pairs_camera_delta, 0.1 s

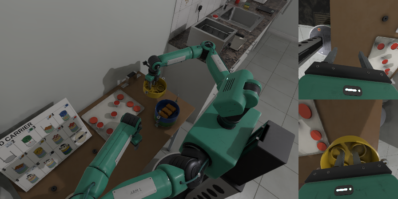R 15 -101 1237, -9 62 78, 64 -56 52, 25. L -97 228 907, -8 62 78, -72 -57 38, 71. Base. Camera 1034, 8 -62 -78

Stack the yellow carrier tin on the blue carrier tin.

R: position x=+20 y=+10 z=-51 rotation rx=-0.5 ry=+1.0 rz=+0.4 grip=-25 | L: position x=+0 y=+0 z=+0 rotation rx=+0.1 ry=-0.1 rz=+0.1 | base forward=+0 left=+0 turn_left=+0.0
